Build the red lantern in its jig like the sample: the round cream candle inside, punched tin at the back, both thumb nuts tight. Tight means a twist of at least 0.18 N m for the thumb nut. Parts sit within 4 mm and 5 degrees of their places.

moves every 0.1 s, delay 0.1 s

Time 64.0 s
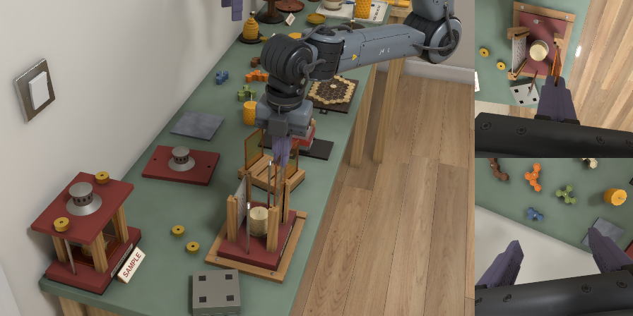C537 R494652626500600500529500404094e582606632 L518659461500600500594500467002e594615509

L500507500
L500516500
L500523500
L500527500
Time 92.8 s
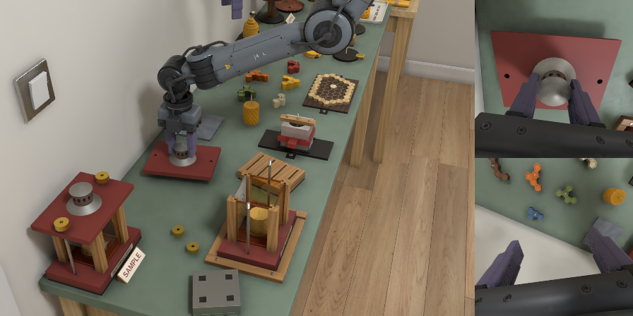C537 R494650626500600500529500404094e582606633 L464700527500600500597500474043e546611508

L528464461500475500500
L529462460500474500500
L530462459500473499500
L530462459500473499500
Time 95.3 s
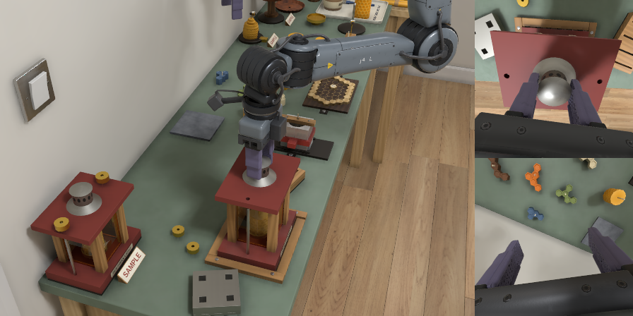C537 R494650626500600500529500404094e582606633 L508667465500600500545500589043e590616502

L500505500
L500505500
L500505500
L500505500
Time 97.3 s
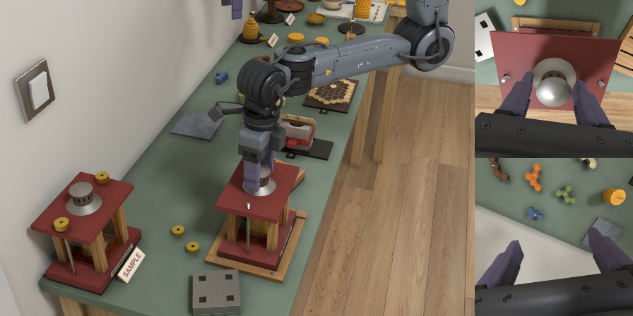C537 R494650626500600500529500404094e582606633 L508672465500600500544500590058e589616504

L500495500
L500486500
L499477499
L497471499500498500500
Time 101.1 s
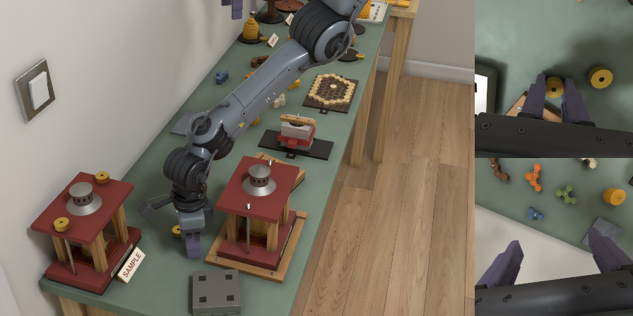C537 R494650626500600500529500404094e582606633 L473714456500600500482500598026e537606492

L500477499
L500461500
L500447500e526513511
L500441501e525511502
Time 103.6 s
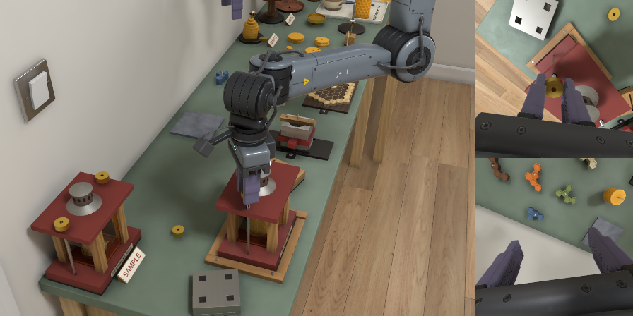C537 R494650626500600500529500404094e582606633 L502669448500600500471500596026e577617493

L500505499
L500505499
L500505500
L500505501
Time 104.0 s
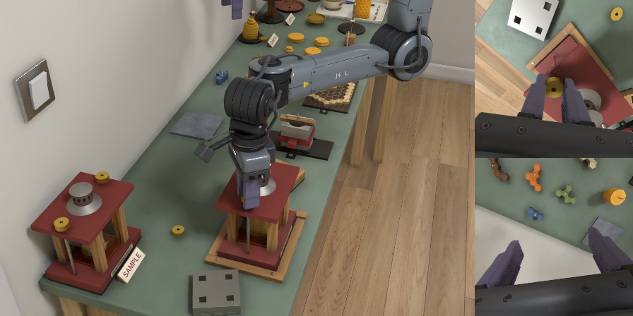C537 R494650626500600500529500404094e582606633 L502672448500600500471500596026e576617495

L500506501
L500506500
L500505499
hold
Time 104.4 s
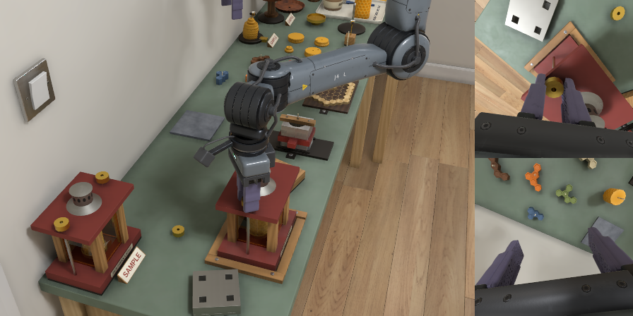C537 R494650626500600500529500404094e582606633 L502674448500600500471500596026e575617496

hold
L499501499500525500500
L499501500500550500500
L499501500500558500500
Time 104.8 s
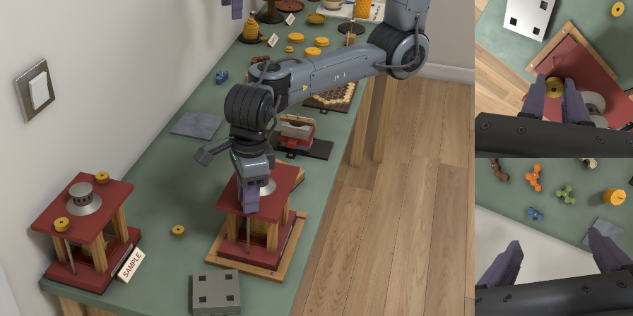C537 R494651626500600500529500404094e582606633 L502674448500600500496500600026e576617498

L499501500500558500500
L499501500500559500500
L499501500500560500500
L499501500500559500500
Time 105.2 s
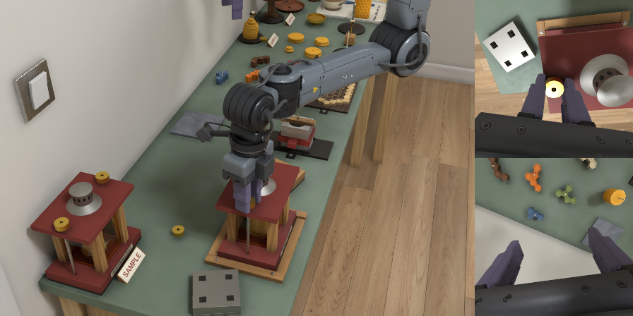C537 R494651626500600500529500404094e582606633 L502674448500600500567500574026e576617499

L499501500500559500500
L500501500500559500500
L500501500500559500500
L500501501500559500500
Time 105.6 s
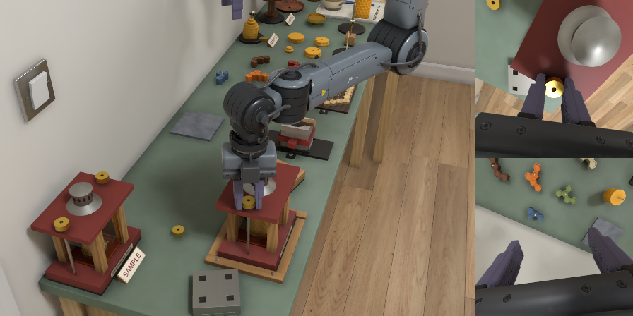C537 R494650626500600500529500404094e582606633 L502674448500600500600500494026e576617501

L500501501500559500500e491499499
L500501500500559499500
L500501500500559500500
L500501500500558500500
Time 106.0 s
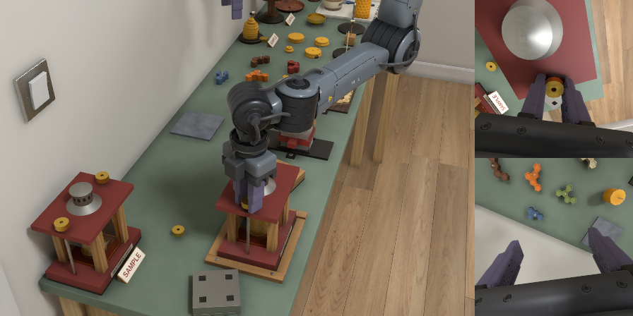C537 R494650626500600500529500404094e582606633 L503674448500600500548500412026e571617501

L501501500500558500500
L501501500500558500500
L501501500500558500500
L501501500500558500500
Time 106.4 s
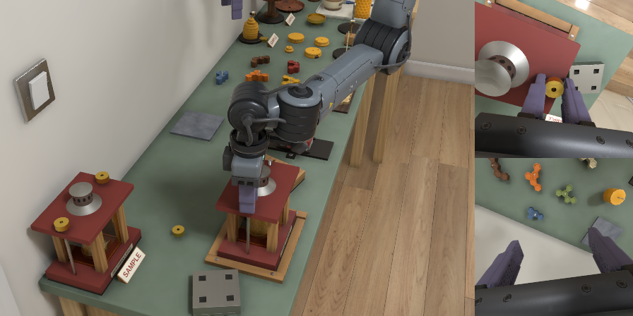C537 R494650626500600500529500404094e582606633 L503674448500600500462500408026e566616499

L500501499499558500500e497500496
L500501499500558500500e502501498
L500501499500558500500e503500498
L500501499499558500500e503500497
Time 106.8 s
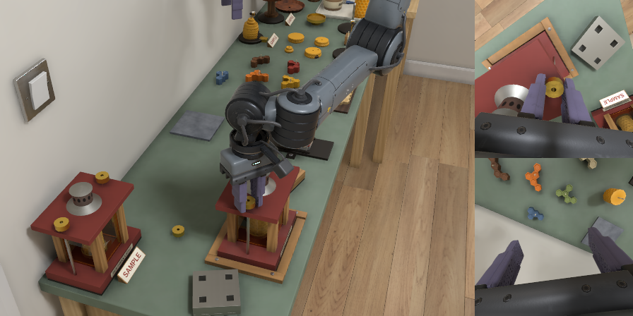C537 R494650626500600500529500404094e582606633 L502675448500600501408500461026e565616498

L500501499500558500500e501501498
L500501499500558500500e501500498
L500501499500558500500e502500497
L500501499500557500500e502501498
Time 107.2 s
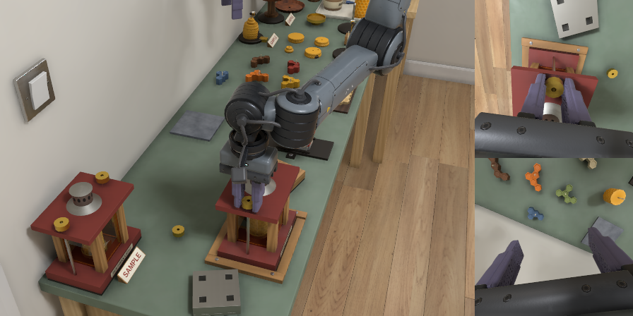C537 R494650626500600500529500404094e582606633 L502675448500600501418500557026e565616498

L500501499500554500510e501501497
L500501499500536500507
L500501499500515500500
L500501499500504500500
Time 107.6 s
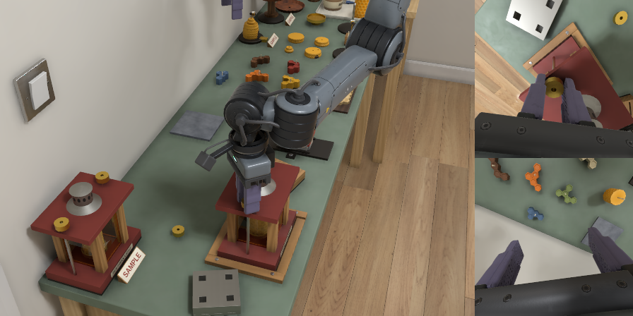C537 R494650626500600500529500404094e582606633 L502675448500600500470500595026e564616498

hold
hold
hold
hold
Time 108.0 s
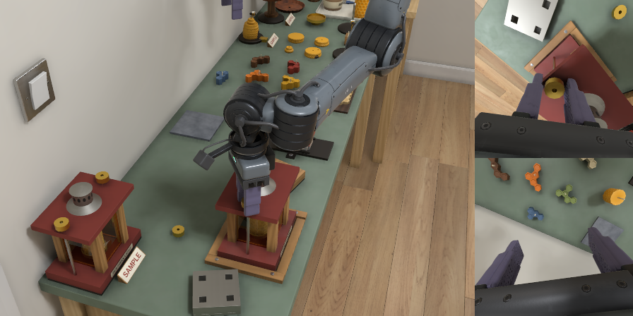C537 R494650626500600500529500404094e582606633 L502675448500600500471500596033e564616497

hold
L499500500500475500500
L499500500500450500500
L500500500499442500500
L501500500499442500500
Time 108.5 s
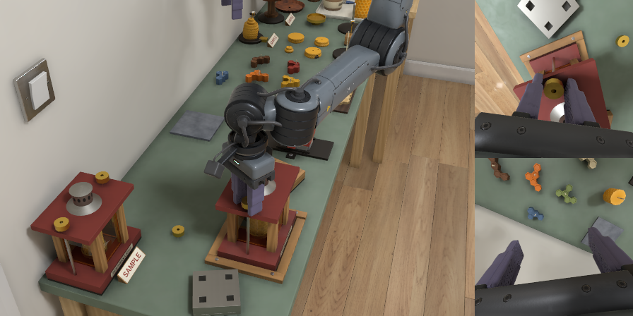C537 R494650626500600500529500404094e582606633 L502675448500600501430500571033e566616498

L501500500500442500500
L500500501500442500500
L499500501499442500500
L500500500499442500500
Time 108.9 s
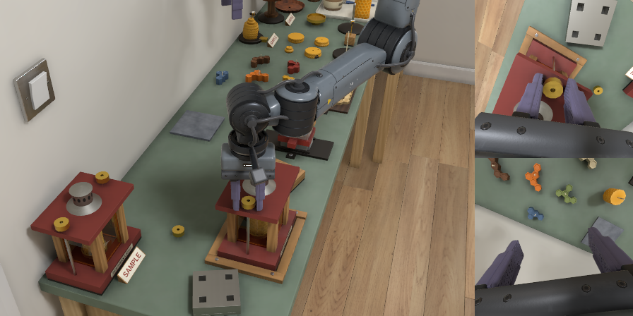C537 R494650626500600500529500404094e582606633 L502675448500600500402500479033e572617501

L500500499500442500500
L500500500500442500500
L500499500499443500500
L500500500499443500500
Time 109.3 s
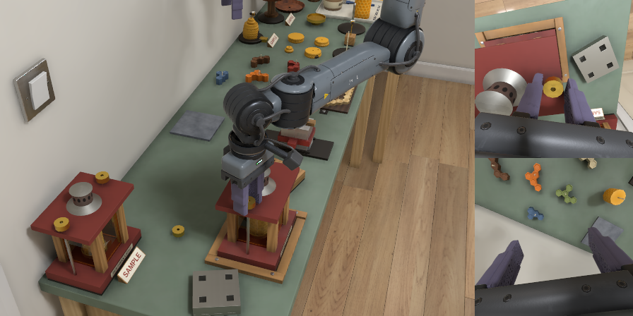C537 R494650626500600500529500404094e582606633 L502675448500600500445500416033e574617501

L500500500500442500500
L501500500500442500500
L501500500500442500500
L500500500500442500500
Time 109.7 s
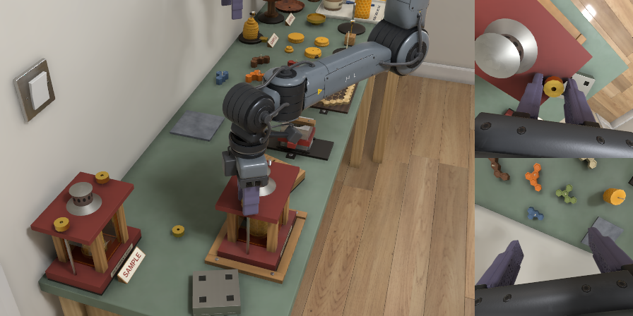C537 R494650626500600500529500404094e582606633 L502675448500600500531500405033e576617500

L499500500500442500500
L500500500500442500500
L501500500500443500500
L500500500500442500500
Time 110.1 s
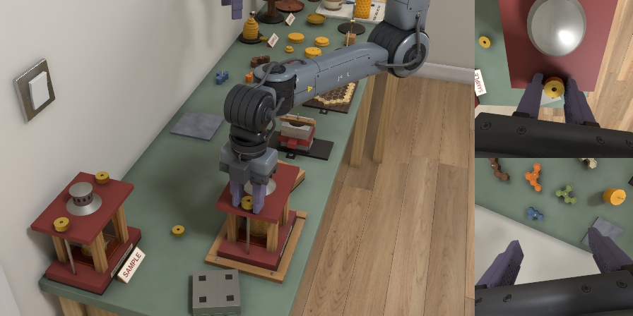C537 R494650626500600500529500404094e582606633 L502675448500600500593500464033e576617498

L499500500500442500500
L500500500500443499500
L500500500500443499500e490498486
L500500499500442500500
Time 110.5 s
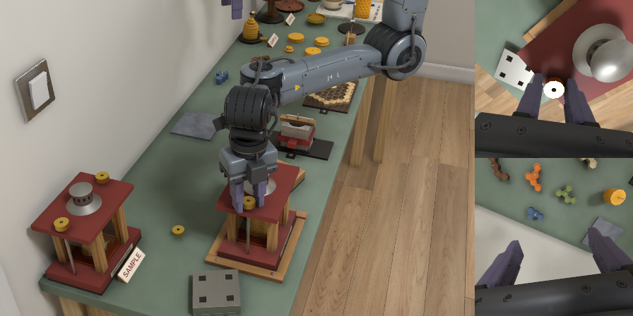C537 R494651626500600500529500404094e582606633 L502675448501600500580500559033e572616493

L500499500500442500500e494499493
L501500500500442500500e499500496
L501500500500442500500e500500498
L499500501500446500484e500500500
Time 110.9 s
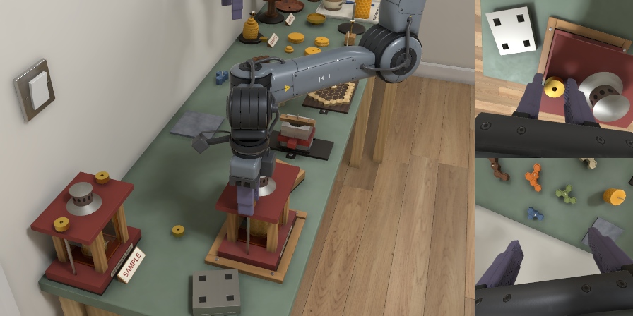C537 R494651626500600500529500404094e582606633 L503675448500600500515500599033e570616491

L500500500500465500500
L500500500500485500500
L500500500500495499500
hold
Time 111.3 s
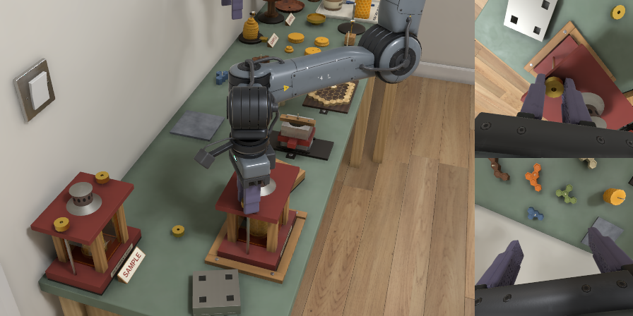C537 R494650626500600500529500404094e582606633 L502675448500600500471500596026e570616490

hold
hold
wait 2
L500500500500525500500
L500500500500550500500
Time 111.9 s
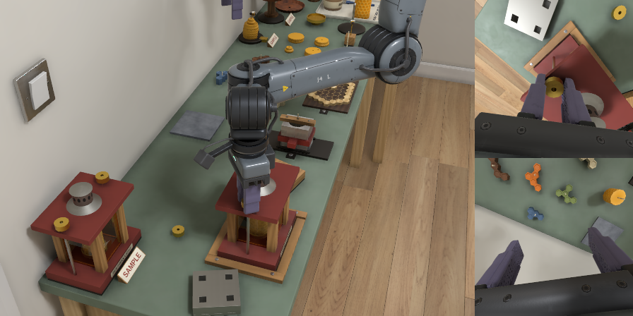C537 R494650626500600500529500404094e582606633 L502675448501600500471500596026e570616490

L500500500500558500500
L500500500500558500500
L500500500500558500500
L500500500500558500500
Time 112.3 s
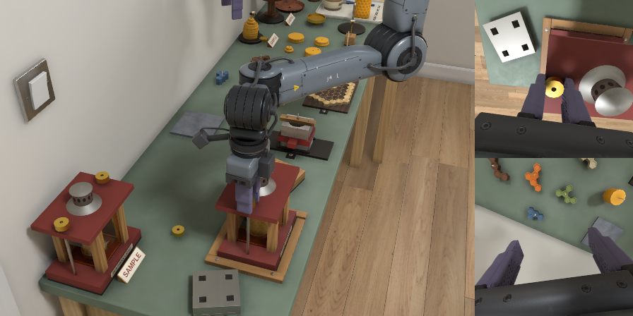C537 R494650626500600500529500404094e582606633 L502675448501600500559500581026e574617495

L500500500500558500500
L500500500501558500500
L500500500501558500500
L500500500500558500500
